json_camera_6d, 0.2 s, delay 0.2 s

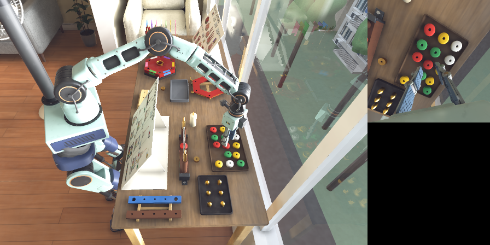R 208 76 1072, -3 66 75, 69 -54 49, 42. Base. Camera 921, 2 -66 -75
{"arm": {"position": [0.208, 0.076, 1.072], "rotation": [-0.726, -0.530, 0.438, 0.687, -0.536, 0.490], "gripper": 0.042}, "base": [0.000, 0.000, 0.000]}

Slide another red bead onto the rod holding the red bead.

{"arm": {"position": [0.205, 0.098, 1.095], "rotation": [-0.726, -0.531, 0.437, 0.687, -0.536, 0.491], "gripper": 0.041}, "base": [0.000, 0.000, 0.000]}
